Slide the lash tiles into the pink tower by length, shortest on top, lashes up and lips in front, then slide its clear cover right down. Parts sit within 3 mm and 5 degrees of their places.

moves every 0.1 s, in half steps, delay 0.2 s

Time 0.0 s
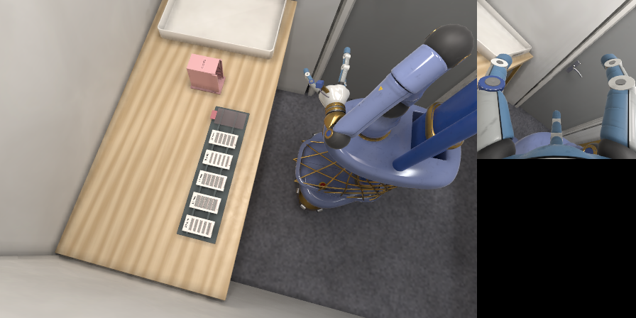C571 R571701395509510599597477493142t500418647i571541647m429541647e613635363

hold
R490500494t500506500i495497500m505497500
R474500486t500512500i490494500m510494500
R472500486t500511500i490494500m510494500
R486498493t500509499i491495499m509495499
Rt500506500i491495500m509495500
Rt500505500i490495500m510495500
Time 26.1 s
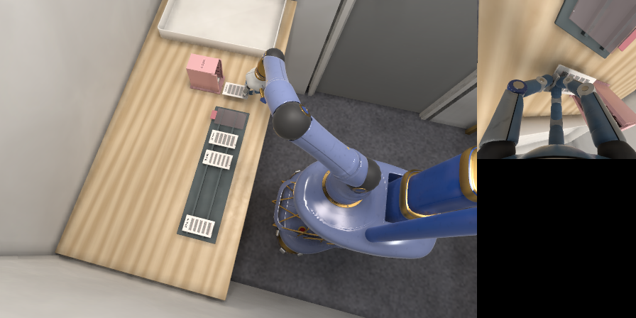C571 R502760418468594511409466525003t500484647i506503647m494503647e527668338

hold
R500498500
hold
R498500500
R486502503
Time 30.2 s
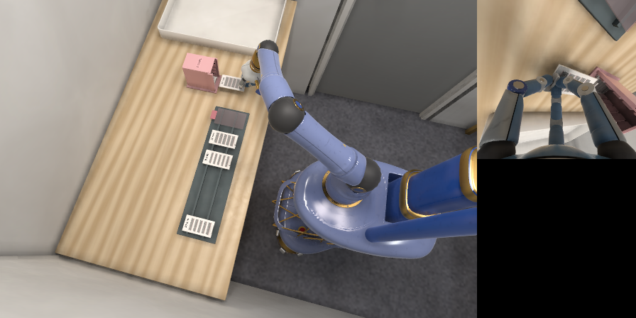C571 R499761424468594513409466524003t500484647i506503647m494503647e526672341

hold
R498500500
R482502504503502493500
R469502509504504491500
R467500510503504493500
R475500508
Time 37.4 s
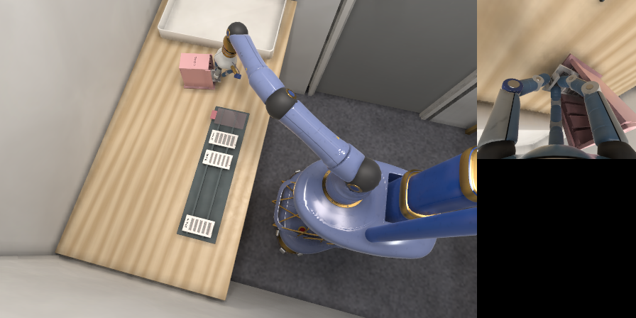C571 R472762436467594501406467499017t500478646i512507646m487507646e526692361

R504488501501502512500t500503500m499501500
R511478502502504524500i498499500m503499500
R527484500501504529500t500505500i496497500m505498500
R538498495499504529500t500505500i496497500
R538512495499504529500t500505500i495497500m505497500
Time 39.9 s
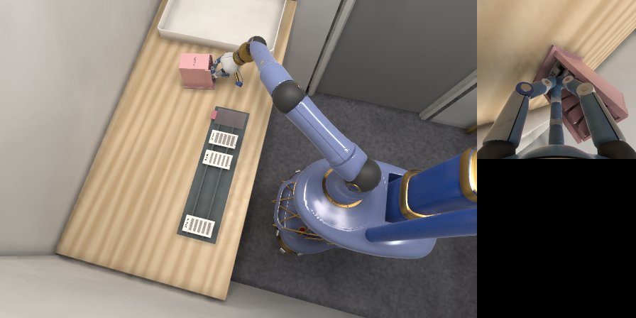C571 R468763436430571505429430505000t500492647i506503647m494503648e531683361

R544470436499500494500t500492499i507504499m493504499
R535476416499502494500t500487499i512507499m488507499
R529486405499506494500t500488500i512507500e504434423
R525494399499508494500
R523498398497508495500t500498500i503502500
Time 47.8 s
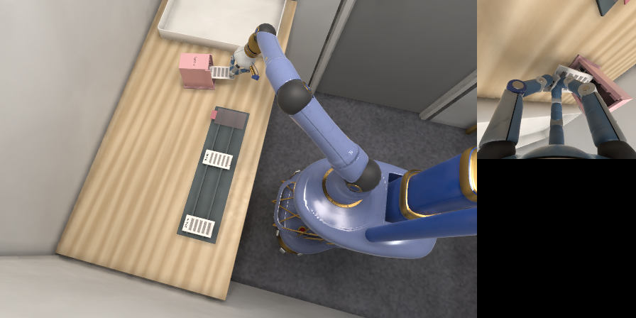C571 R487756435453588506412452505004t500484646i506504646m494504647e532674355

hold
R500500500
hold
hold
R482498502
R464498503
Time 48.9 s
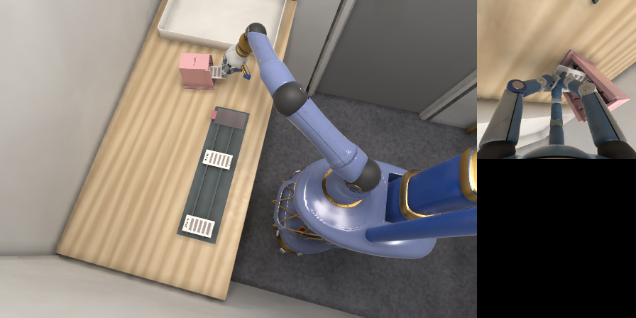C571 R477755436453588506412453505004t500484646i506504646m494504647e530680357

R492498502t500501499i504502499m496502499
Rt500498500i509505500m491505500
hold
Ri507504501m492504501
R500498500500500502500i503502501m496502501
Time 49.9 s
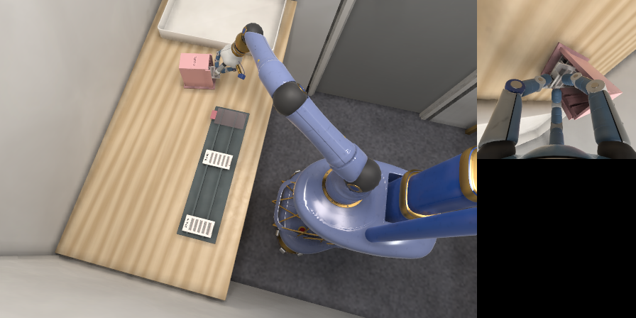C571 R474753436442581506419442505018t500484647i515509647m485509647e533676358

R528520497499500515500t500505500i495497500m505497500
R512522499497498507500t500505500i495497500m505497500
R498518500t500505500i495497500m505497500
R486510501500500500500t500505500i495497500m505497500
R476502502t500504498i494497497m506497497
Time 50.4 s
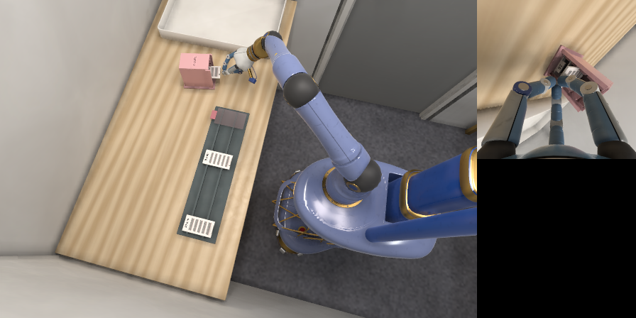C571 R480756436430571505429430505002t500491647i508504647m492504647e537675361

R468498504t500505497i493496496m507496496
R462498503t500506497i493496496m507496496
R460500503
R462498503
R472500503
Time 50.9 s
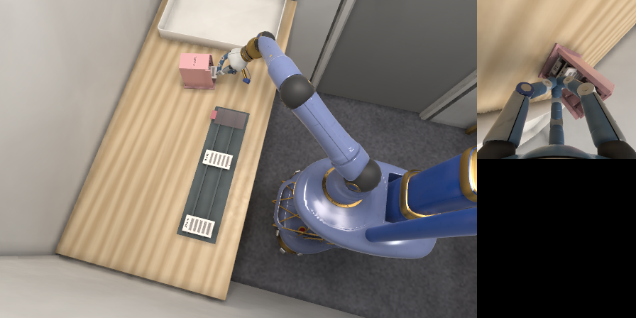C571 R472757437430572505429430505000t500493647i507504648m494504648e534678361

R482498502
hold
hold
hold
R525494494t500503498i495498497m505498497
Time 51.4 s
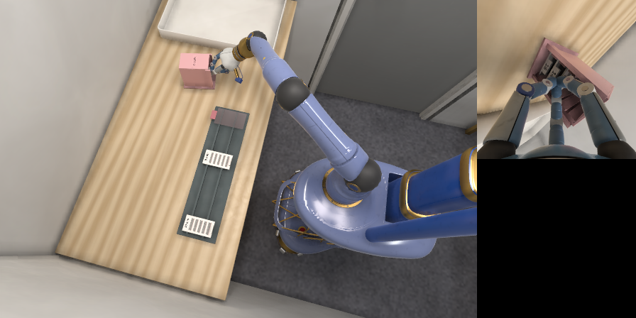C571 R467757437430572505429430505000t500493647i507503648m494503648e533680361

R550490484t500496499i502502498m498502498
R553488455499500496500t500488499i509506499m490506499
R540492425498500492500t500487500i511507500m488507500
R520494405
R507498398499502496500e501446426
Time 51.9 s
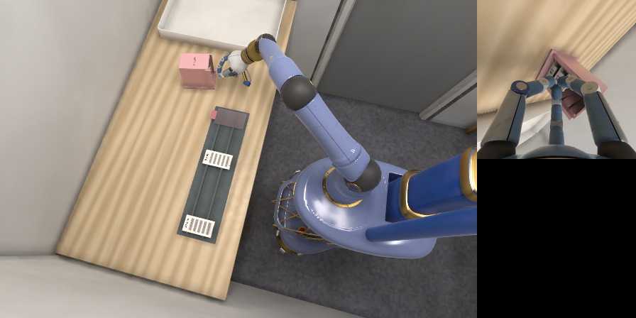C571 R477755428432573506427431505016t500483646i513508646m487508646e535669354

R497500394i502501500m498501500
R491500391497502497500
R493502393497504497500
R493502393500504498500
R491500393500504498500
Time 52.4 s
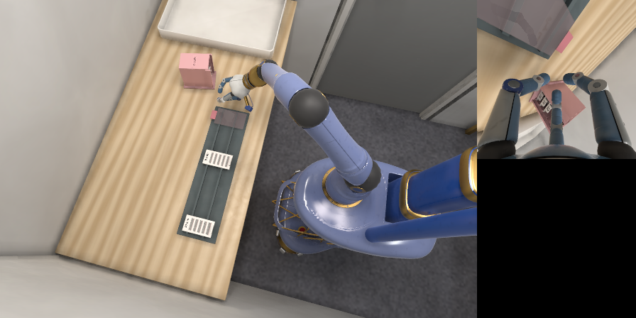C571 R476754400433574508426433508026t500479647i518511647m482511647e538655335

R493500395
R493502395498502499500
R493502395498504499500e526474446
R494500397500504498500
R492500397500504498500
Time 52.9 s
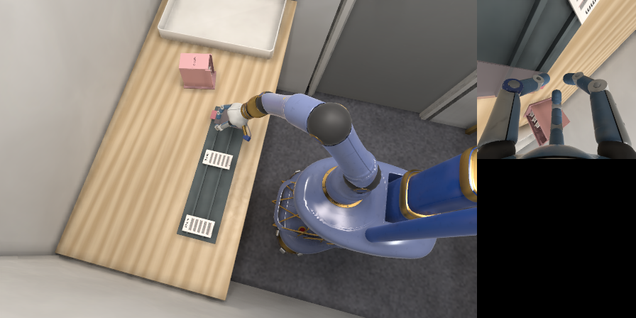C571 R474754371434574510426433512026t500479647i518511647m482511647e546646319

R492502397500504498500
R494502397500504498500
R494500397
R494500397500504498500e519496440
R492502397e516502430
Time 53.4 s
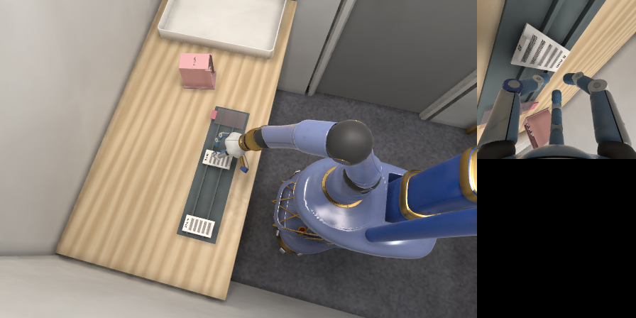C571 R472754342435575513426434514026t500479647i518511647m482511647e554642306

R492502397500504498500e516506430
R492500399500504498500
R492500399500504500500
R492500399500504500500
R492500399500504500500
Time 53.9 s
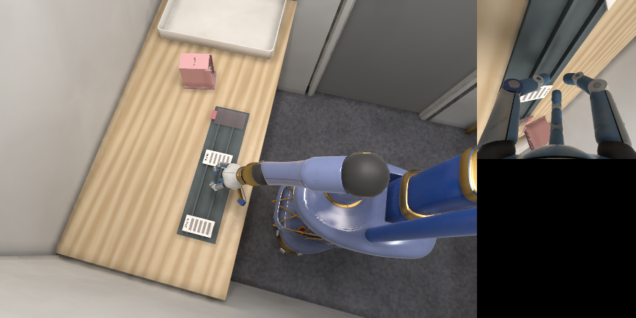C571 R470755314437576515426435518026t500479647i518511647m482511647e559643287

R492500397500504500500
R490502399500504498500
R489506404500504498500
R487510413
R485514429500502498500
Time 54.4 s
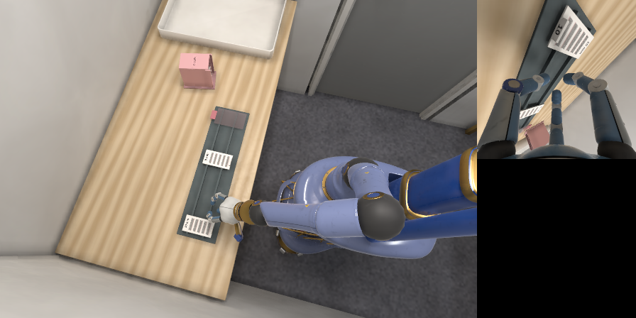C571 R468755286438577517426436521026t500479647i518511647m482511647e565650268

R486514450
R492510475
hold
hold
hold
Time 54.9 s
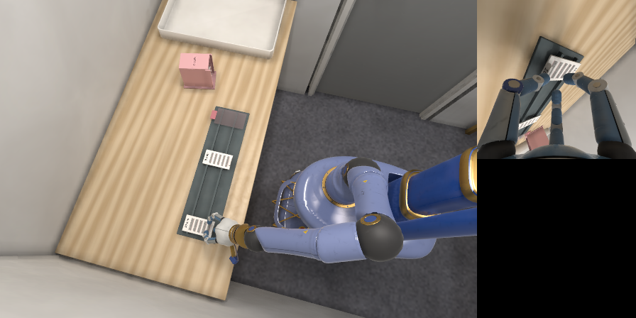C571 R466758274439577518426437522026t500479647i518511647m482511647e565655261

hold
hold
R498514499500498498500
R496528499500496498500
R496530501
R500524500t500503500i497498500m503498500
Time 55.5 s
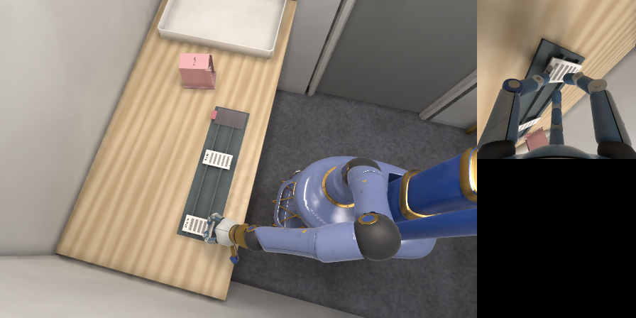C571 R465762274440578517425437521026t500479647i518511647m482511647e562656260

R502516500t500505500i495497500m505497500
R500508500t500505500
Rt500505500i495497500m505497500
R500500500t500505500i495497500m505497500
Rt500500499i495497500m505497500
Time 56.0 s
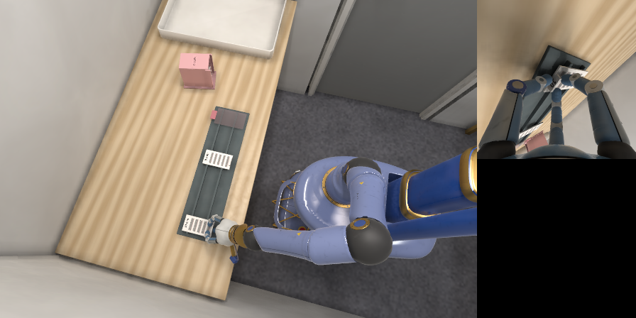C571 R465766274440578517425437521016t500484647i513508647m486508647e560658259

Rt500499499i494496499m506496499
Ri494496499m506496499
Ri494496499m506496499
Rt500503499i496497498m504497498
R500496500t500507497i493495495m507495495
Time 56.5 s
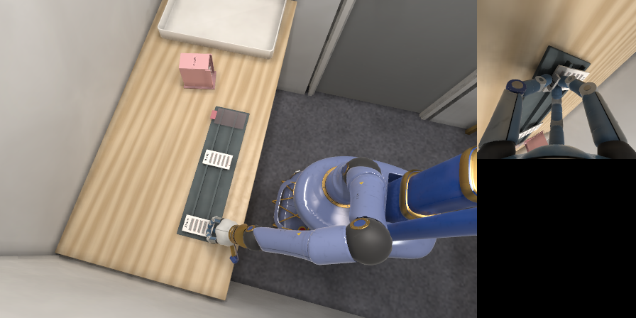C571 R465766274440578517425437521007t500483647i507505648m492505648e560658259

R500480502
R500462502t500507497i493496495m507496495
R502458500i493496496m507496496
R500462500
R500478500
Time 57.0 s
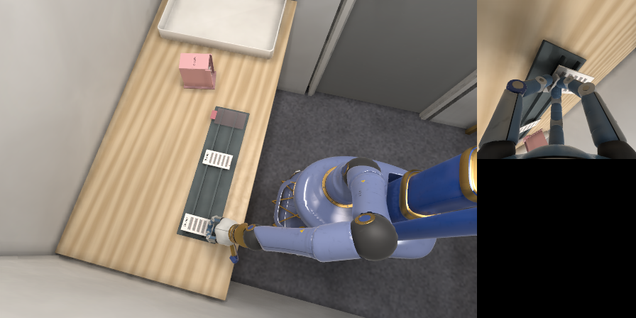C571 R465759274440578516425437521004t500484646i506503646m494503646e563654262

hold
hold
R505498530
R513496563
R520496586
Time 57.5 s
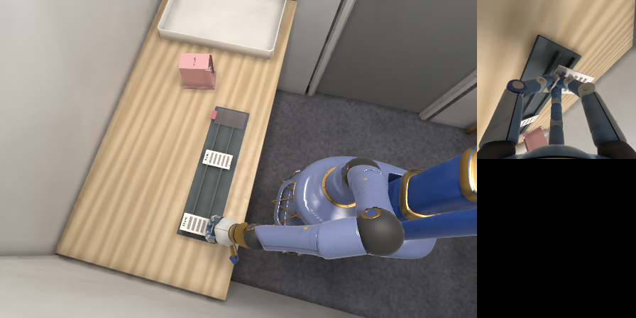C571 R466756276440578517425437521004t500484646i506503646m494503646e565652264

R523498595
R524496601
R522496602500500500500
R522496602
R522496602
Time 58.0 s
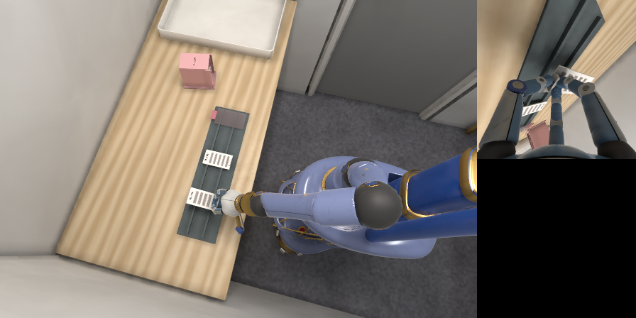C571 R471755303439578517425437521004t500484646i506503646m494503646e562645280

R523494604500500500500e495480573
R523494604e497484573
R522494602e499486572
R522494602e500490570
R523494604e501494566
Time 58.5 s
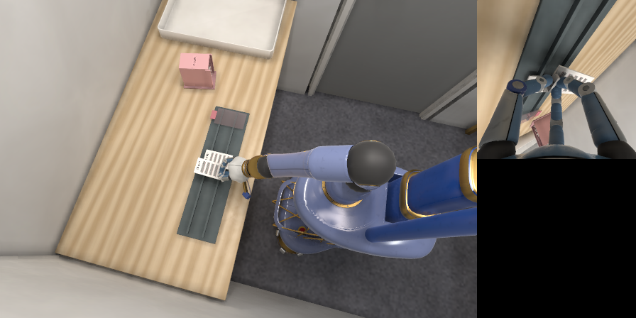C571 R478754331439578516425437520004t500484646i506503646m494503646e561639300

R521494604e500498560
R521494604e498502552
R523494606e492504545
R523494606
R523494604
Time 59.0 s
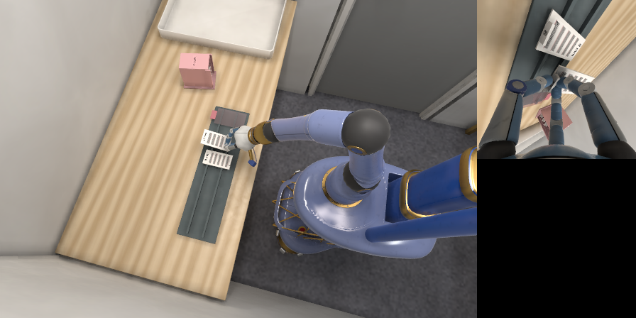C571 R484753360440578516425437521004t500484646i506503646m494503646e560639316

R523494604
R521494606
R521494606501498498500
R521494604501494496500
R521492606500490490500
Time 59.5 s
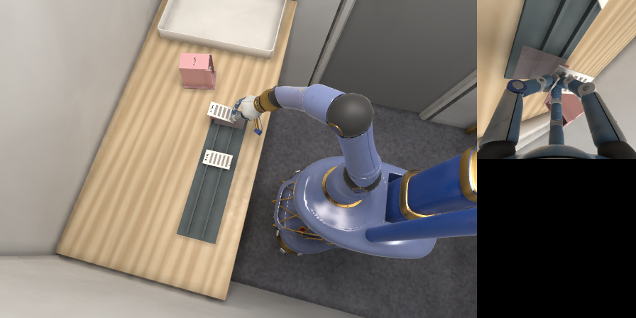C571 R490751389440579516424438520004t500484646i506503646m494503646e554644328

R522492608500484482500
R520494608499482478500
R519494605499482480500
R510494594501486485500
R501494584500494492500
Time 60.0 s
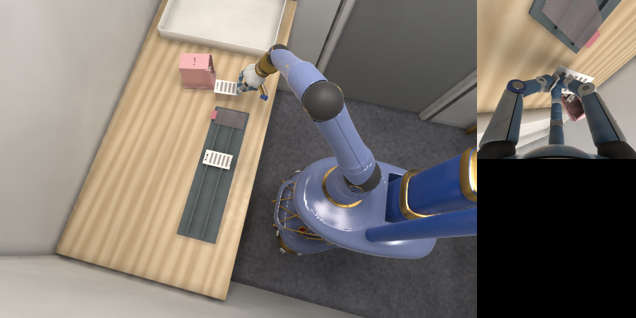C571 R496750418452588506413452508004t500484646i506503646m494503646e543656344

R496496571
R495496557
R495496532502500501500
hold
hold
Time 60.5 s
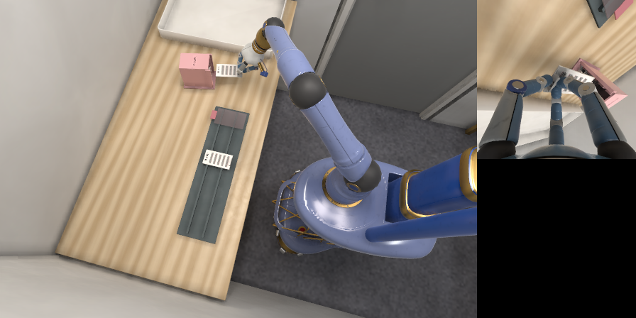C571 R496749435456590504410456505004t500484646i506503646m494503646e540667356

hold
R486500503500498502500
R473500506499496502500
R470500505
R476500504
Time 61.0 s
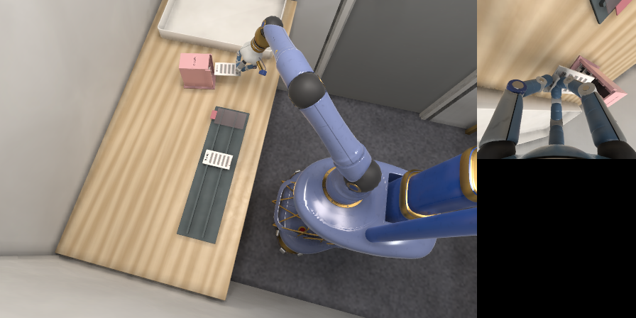C571 R492749435455589503411455504004t500484646i506503646m494503646e539669357

R478498501
R480498501
R488500501
hold
hold
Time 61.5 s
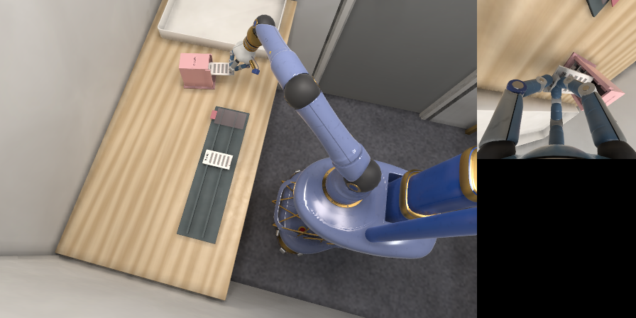C571 R487750436455589503411455504004t500484646i506503646m494503646e537671358

hold
R482498500
R462498503
R456500504
R456500504
R456498504
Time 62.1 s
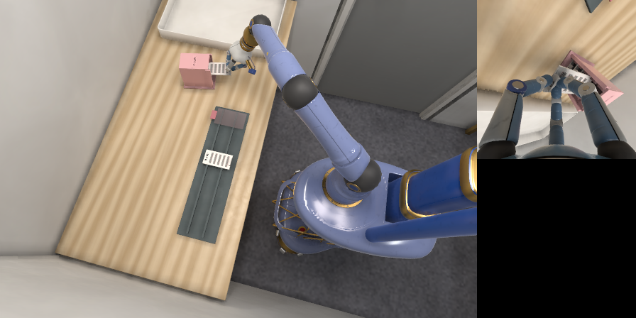C571 R482750436455589503411455504004t500484646i506503646m494503646e535675359

R460498503
R476498502t500504499i497498498m503499498
Rt500501500i504503500m496503500
Rt500498500i509505500m491505500
Ri509505500
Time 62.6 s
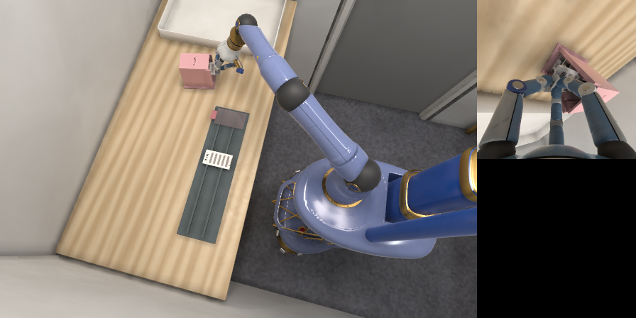C571 R472749436455589502411455504005t500484647i506504646m493504646e533680361

Rt500498500m493503501
R500500500m497502501
hold
R500498500500500502500
R504488501501502514500
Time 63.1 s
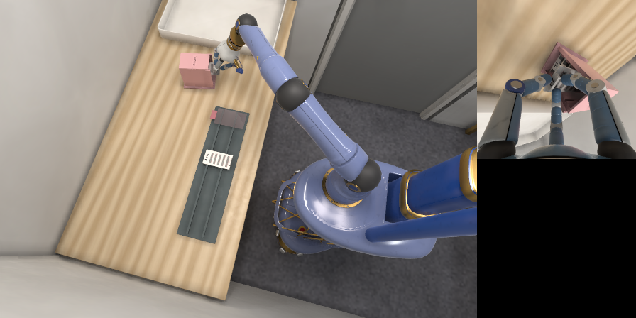C571 R472749436455589503411455504020t500482647i516509646m485509647e533680361

R511480502502502524500t500503500i498499500m503498500
R526486498503500528500t500505500i496498500m505497500
R536498496501500529500t500505500
R536510496500502527500t500505500i496497500m505497500
R530520497499500521500t500505500i496497500m505497500
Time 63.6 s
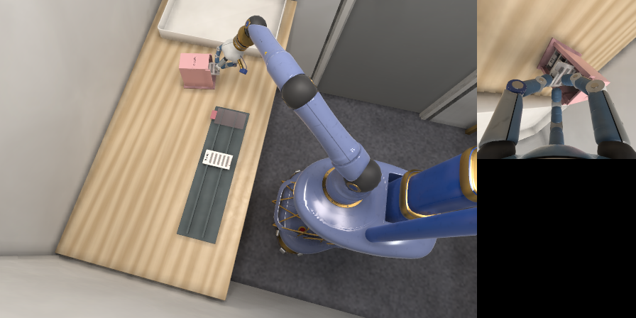C571 R476746437440580505421439504014t500485647i514508646m487507647e539671360

R514522497498500511500t500505500i496497500m505497500
R498518499t500505500i496498500m505497499
R486510501500500500500t500505500i496498500m504497499
R476502504i496498500
R468498504t500503499i498499499
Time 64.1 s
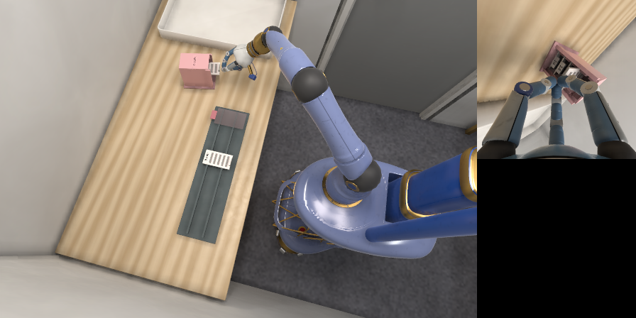C571 R480751436430571505429430505001t500492647i508505647m493504647e542670362

R462498503t500506497i494497497m507496496
R460500503
R462500503
R471500501
R482498500
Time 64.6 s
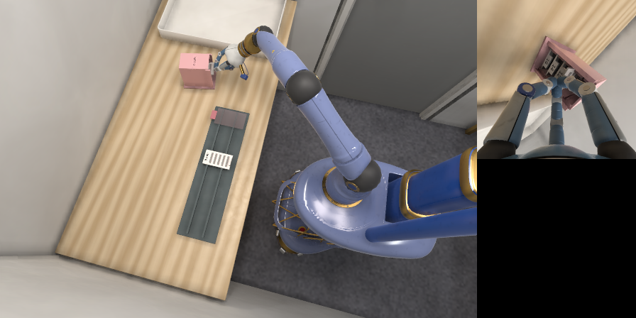C571 R470751437430571505429430505000t500493647i507505647m494504648e538675362

hold
Ri495497497
R498500500
Rt500505497
R504500499m506497497
R524496496t500505497
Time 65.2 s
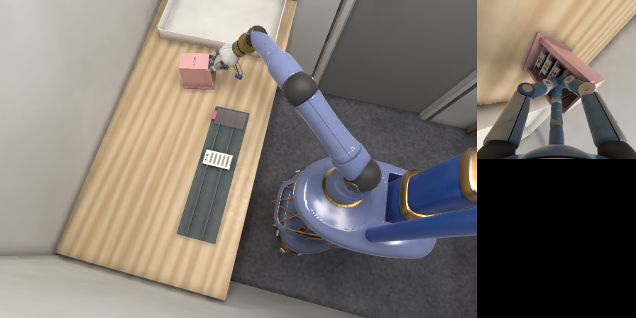C571 R467750437430571505429430505000t500493647i507504647m494503647e537676362

R547490489500498500500t500504498
R555488462500498498500t500499499i499499499m501500498
R546492434499500494500t500491499i506504499m493504499
R531498413499502494500t500486500i510506500m488507500
R518504403499504494500i510506500m488507500
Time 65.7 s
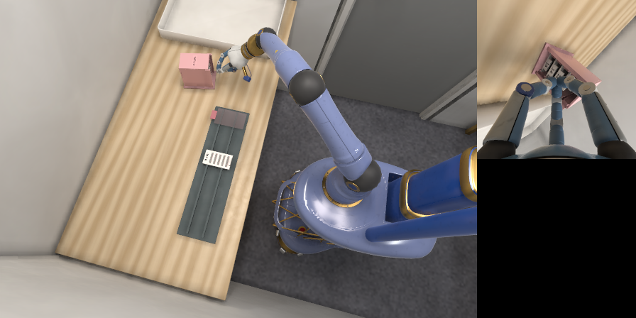C571 R477749430431572505428431505002t500490646i508504646m493505646e541666356

R513506398499506494500t500493500
R510508397499506496500m497502500
R508508397497506497500
R509508399497506497500t500501500m500499500
R509508399499506496500t500501500
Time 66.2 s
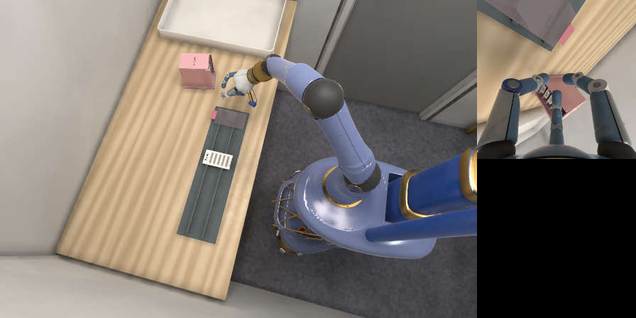C571 R481750403433574509427433510027t500478646i518510646m482511647e547651339

R510508397499506496500
R509508399499506496500
R509508401499506496500
R509510401497508497500
R509510401497508497500
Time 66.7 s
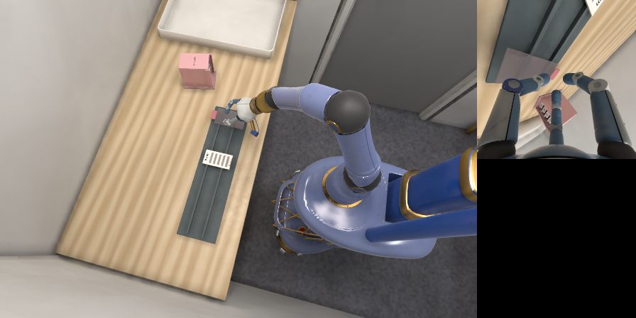C571 R484752376436576513426435515026t500479646i518511646m481510647e556642325

R509508399499506496500
R510510403499506496500
R505514408499506496500
R499518416499504496500
R492518434497502497500
